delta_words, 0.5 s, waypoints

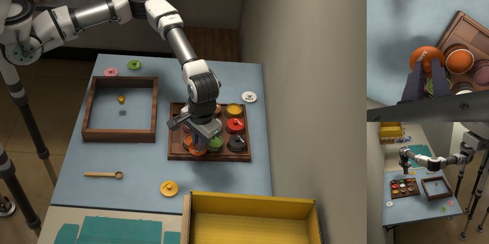R 63 926 726, 0 100 0, -67 0 74, 12. Base. Camera 1026, 2 75 66, 100 -2 0

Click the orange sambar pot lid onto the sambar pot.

R left 15 down 5 away 59 tipaway 0 close 6
